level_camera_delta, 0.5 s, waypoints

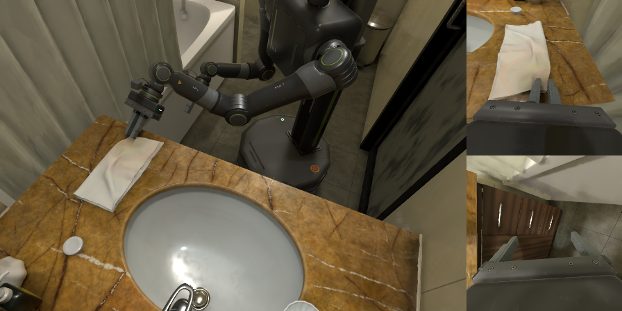R -169 958 932, -45 57 -69, -6 75 66, 110. L -291 708 582, -44 59 -68, -84 0 55, 13. Camera 1527, 3 81 58, 100 -4 0

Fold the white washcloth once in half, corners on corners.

R500500500500500500500 L490480515500478500540
